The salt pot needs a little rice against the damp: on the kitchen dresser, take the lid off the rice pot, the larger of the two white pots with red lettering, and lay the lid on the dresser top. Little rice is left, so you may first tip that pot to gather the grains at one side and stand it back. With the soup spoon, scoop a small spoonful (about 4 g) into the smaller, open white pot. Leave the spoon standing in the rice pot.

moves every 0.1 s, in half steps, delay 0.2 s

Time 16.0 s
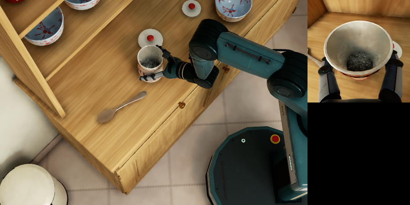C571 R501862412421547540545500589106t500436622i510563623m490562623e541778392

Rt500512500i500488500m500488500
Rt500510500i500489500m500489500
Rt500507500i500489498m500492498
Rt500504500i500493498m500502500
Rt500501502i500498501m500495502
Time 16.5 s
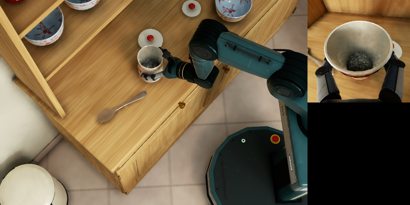C571 R501862412421547540545500589087t500449622i510550623m490550623e541778392

Rt500510502i500494502m500489502
Rt500517502i500487502m500483501
Rm500486500
Rt500521500i500484500m500483500
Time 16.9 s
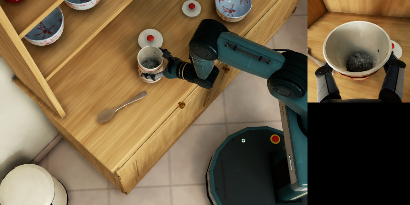C571 R501862412421547540545500589084t500449623i510547623m490549623e541778392

hold
Rt500521499
Rm500483500
hold
hold
R504498499
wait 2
R504484499487500508500
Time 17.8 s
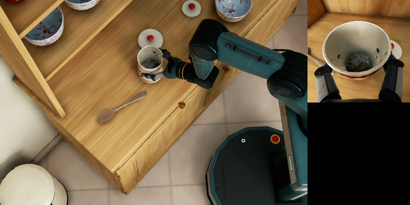C571 R501862412421547540545500589081t500450623i510544623m490546623e541778392

R504472501474500514500
R505476503465500520500
R504484501457500523500
R504492499451500526500
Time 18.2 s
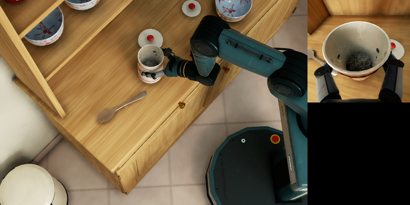C571 R501859412419547535545510589081t500450623i510544623m490546623e543775395

R502494502451500526500
R502494502451500526500
R504494499451500526500
R504496499451500526500
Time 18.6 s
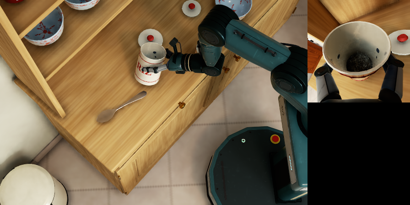C571 R501858412412542522541543581081t500450623i510544623m490546623e549776403

R504496499451500526500
R504496499451498526500
R504496499451500526500
R504496499451500526500
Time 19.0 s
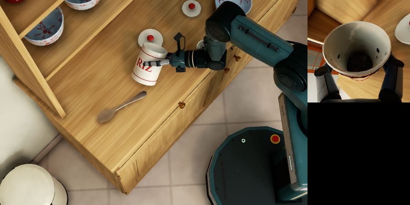C571 R501857413405529507528579555081t500451623i510544623m490546623e555783409

R502496500457500523500
R502498498489500506500
R502500498523500488500
R500502500537500480500
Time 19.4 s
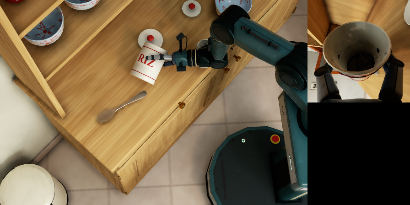C571 R501856413401512500512596524081t500451623i510544623m490547623e560791411

R500498500541500480500
R501498496543500479500
R503498493543500479500
R501498496541500480500
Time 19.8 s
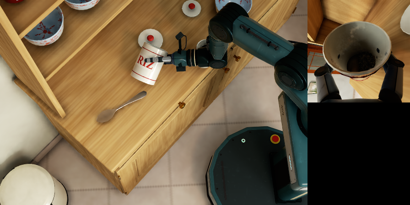C571 R501857413402522503521589541081t500451623i510544623m490547623e557786410

R500498498541500480500
R500498498541500478500
R502498498541500480500
R503498495541500480500
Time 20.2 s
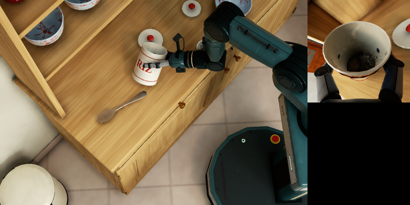C571 R501857413408536513534563569081t500451623i510544623m490547623e552779406

R501500496539500480500
R501502496539500480500
R501504496537500480500
R501510496534502483500
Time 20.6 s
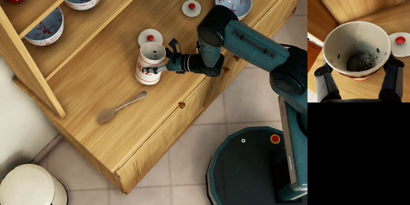C571 R501858413414544526542533584081t500451623i510544623m490547623e546775400

R501514496530502485500
R502512498521500491500
R502510498510500497500t500516501i500488500m500487500
Rt500505500i500496500m500496500
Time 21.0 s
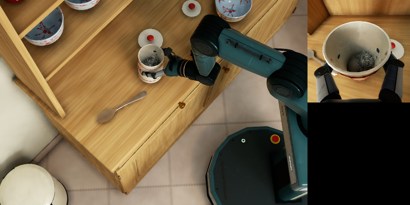C571 R501860412420547537545508589081t500451623i510544623m490546623e542776394

Rt500499500i500501500m500501500
Rt500498500i500502500m500502500
Rt500498500i500504500m500503500
Rt500497500i500504500m500504500
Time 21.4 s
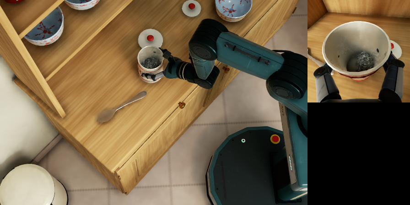C571 R501862412421546540545500589083t500449622i510545623m490547623e541778392

Rt500490500i500513500m500512500
Rt500492501
Rt500492500i500511500m500509500
hold
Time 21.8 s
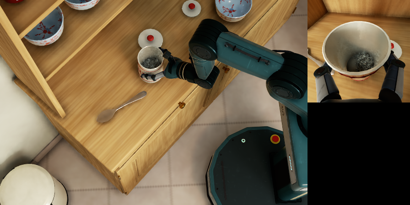C571 R501862412421547540545500589090t500446622i510549623m490551623e541778392

hold
hold
Rt500501500
hold
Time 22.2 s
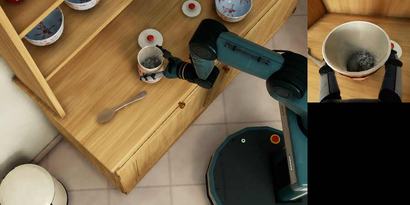C571 R501862412421547540545500589106t500436622i510563623m490563623e541778392

hold
R517468491
R532438485
R538426482
R533428479500498500500t500504500i500496500m500496500
R518438469499488494500t500512500i500488500m500488500
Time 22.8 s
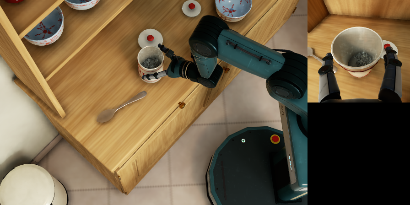C571 R504855411421547540545500589106t500437622i510563623m490563623e541772393

R498454458498478490500
R474476447498464484500t500510499i500490499m500490499
R452496439497454480500t500507499i500490499m500490499
R444506438497452478500t500506500i500489496m500489496
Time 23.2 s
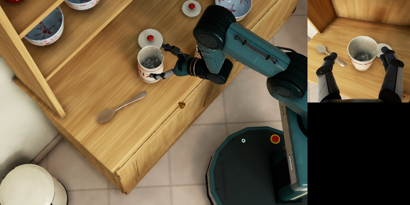C571 R507843404420550533538499593092t500447623i510552624m490552624e542758391

R444512438497450478500t500505500i500489492m500488491
R445520444499452478500t500506497i500487487m500487487
R444530452505454479500t500507494i500489489m500489490
R441544458517460481500t500508491i500490493m500490494
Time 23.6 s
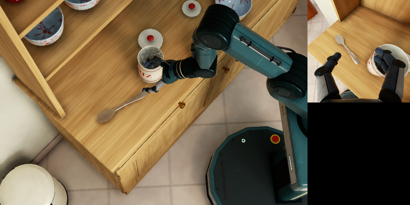C571 R496844391422563504503498600070t500454622i510539620m490538620e543751387

R439556461528464484500t500512489i500490498m500490498
R442566466532468487500t500510491i500495499m500494499
R445570472533470489500t500508495i500495500m500495500
R446572476531470489500t500505498i500496500m500496500
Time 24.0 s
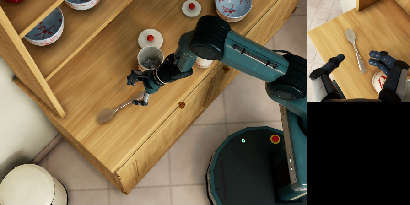C571 R485852382432573490475491596049t500463615i510527609m490526610e538757381

R450566477529472490500t500505500
R470540486519484493500t500506500i500500499m500500499
R491512495t500507499i500499499m500498499
R502500502t500503500i500499500m500499500
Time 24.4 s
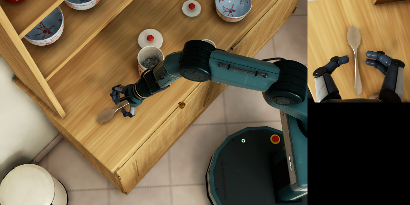C571 R471870375442582494450471582031t500474608i510520609m490519609e532773372

Rt500501500i500498500m500498500
Rt500504498i500494498m500495498
R502502500t500501500i500499500m500499500
R502520502i500501501m500502501
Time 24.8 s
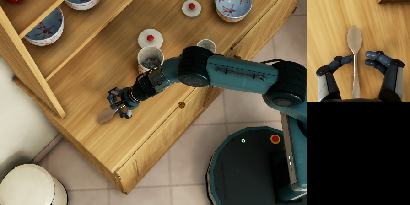C571 R469871375443582495448469579025t500480608i510519609m490518609e532776371

R503536504
R502530502
R500516500
R502508500
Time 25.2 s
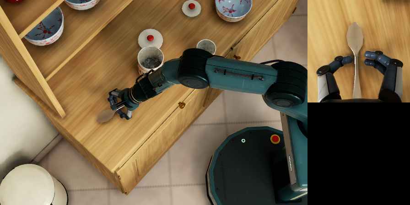C571 R469876375444582495448469580023t500481608i510518609m490518609e532780371

R504506499
hold
hold
R502502500
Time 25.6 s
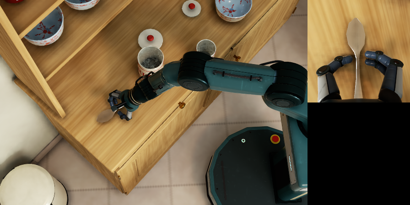C571 R469879376443582495448469580024t500481608i510518609m490519609e532783371

Rt500504501i500496500m500496500
Rt500505501i500495500m500495500
Ri500495500m500495500
Rt500504500i500495500m500495500
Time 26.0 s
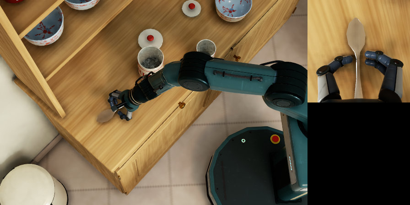C571 R469879375443582495448469580022t500481608i510518609m490518609e532784371

Rt500503500i500495500m500495500
Rt500503500i500495500m500495500
Rt500503500i500495500m500495500
Rt500504500i500495500m500495500
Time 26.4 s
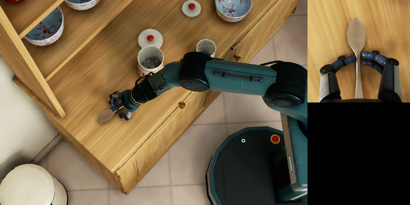C571 R469879375444582495448469580012t500486608i510512609m490513609e532784371

Rt500499500i500495500m500499500
Rt500501499i500499499m500499499
Rt500504497i500497497m500497497
Rt500507496i500496497m500495497
Ri500495496m500495497
Rt500507496i500494496
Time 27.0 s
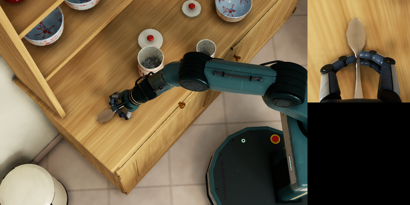C571 R469879376443582495448469580005t500489608i510508609m490508609e532784371

hold
Rm500495498
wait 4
R504496499
hold
hold
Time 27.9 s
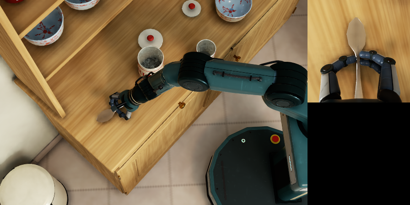C571 R469879376443582495448469580005t500489608i510508609m490508609e532784371

hold
R506488499
R508478497500502500500
R509480495500514500500
R515490492500530500500
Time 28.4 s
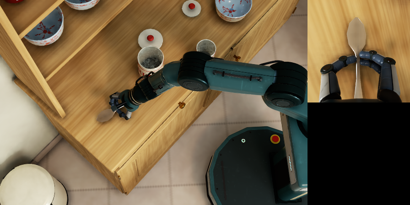C571 R470878376443582495448469580005t500489608i510508609m490508609e532783371

R521496489500540500500
R524498488500544500500
R527498490502546500500
R527498490502548500500
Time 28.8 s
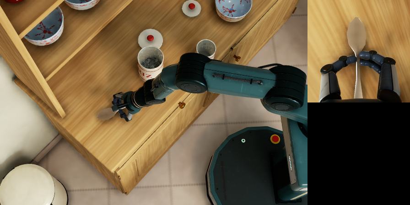C571 R472876374443582505464469588005t500489608i510508609m490508609e530777366

R527498490500550500500
R527498490500550500500
R527500490498548502500
R525500490492548503500
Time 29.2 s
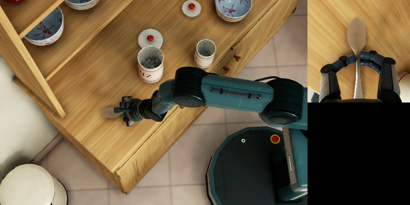C571 R477876372449582524496469595005t500489608i510507609m490508609e527775355

R525500492489546506500
R523500494489546506500
R525502494489546506500
R525502492489546506500
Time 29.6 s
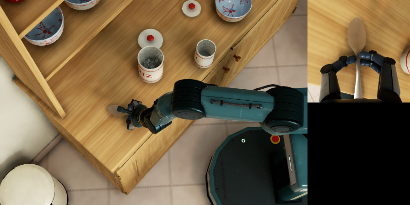C571 R482876370458583537530474592005t500489608i510507609m490508609e527775348

R523502492489546506500
R523504492487546506500
R519508495491534505500
R512510498496516503500
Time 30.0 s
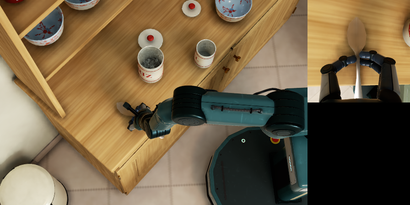C571 R487877369468585542560484578005t500489608i510507609m490508609e527775343

R506510501t500503498i500497498m500498499
Rt500500501i500499500m500499500
R504500501500500500500t500498500i500502500m500501500
Rt500497500i500503500m500503500
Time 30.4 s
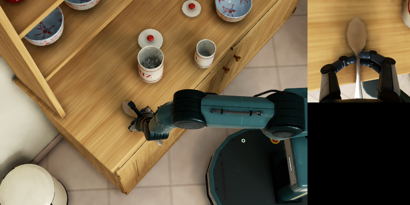C571 R490879368473586543572488568005t500489608i510507609m490508609e527777342

Rt500496499i500505500m500504500
Rt500493500i500509500m500509500
Rt500492500i500512500m500512500
hold
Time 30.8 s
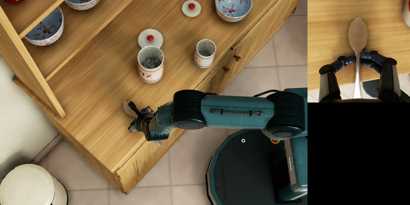C571 R490879368473586544572488568009t500486609i510509609m490510609e527777342

hold
hold
hold
hold
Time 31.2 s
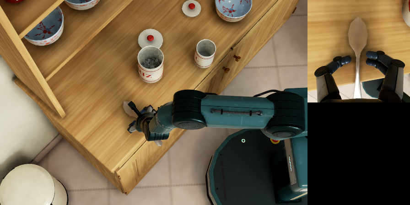C571 R490879368473586544572488568028t500478608i510520609m490521610e527777342

hold
hold
hold
R503498504
R503500506
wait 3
R511474492t500498500i500502500m500502500
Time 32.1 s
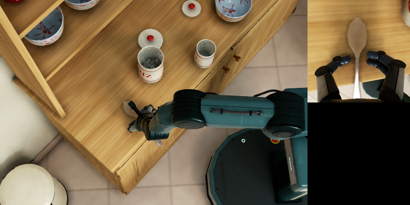C571 R490879368473586544572488568031t500477608i510522609m490522610e527777342

R520454485502498502500
R528462484517484504500
R530482485533468507500
R532494481542462510500
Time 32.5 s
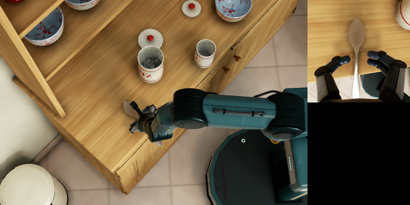C571 R492873366471585545571487569033t500476608i510523609m490524610e527772341

R533500481544460509500
R533500481544460509500
R534500483542460510500
R534500483542458510500
